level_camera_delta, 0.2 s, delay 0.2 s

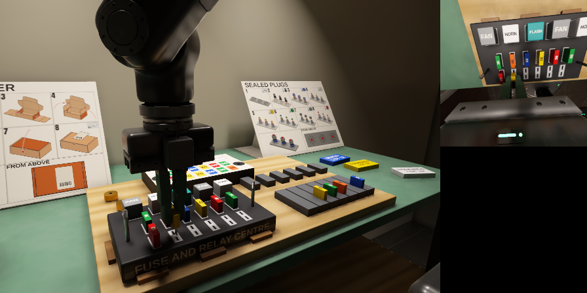R -67 181 334, 0 100 0, 87 0 49, 8. Camera 270, 0 25 97, 100 0 0

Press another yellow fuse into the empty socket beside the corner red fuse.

R501503501500500500492
